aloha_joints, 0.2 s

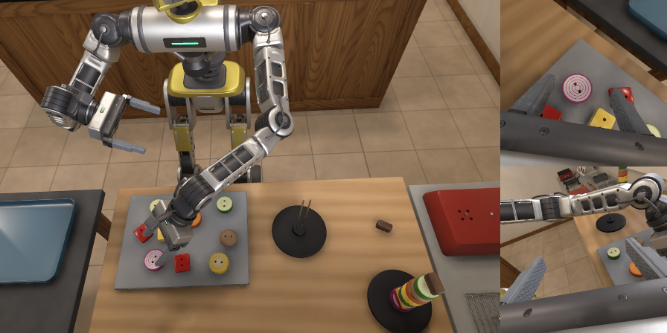R joints 38 36 -14 123 -81 75 -20, 387 -66 1116, 12 93 -34, 99 -14 -4, 110. L joints 69 8 -59 59 -109 59 -20, 628 -55 949, 36 -60 -72, -86 -51 0, 77. Torso joints 402. Camera 881 213 1732, -53 -3 -85, -2 100 -3
[1.198, 0.142, -1.034, 1.031, -1.897, 1.024, -0.347, 0.70, 0.666, 0.622, -0.250, 2.146, -1.410, 1.318, -0.351, 1.00, 0.402]

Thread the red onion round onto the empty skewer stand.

[1.200, 0.126, -1.034, 0.999, -1.893, 1.015, -0.365, 0.67, 0.665, 0.622, -0.249, 2.145, -1.409, 1.318, -0.352, 1.00, 0.402]
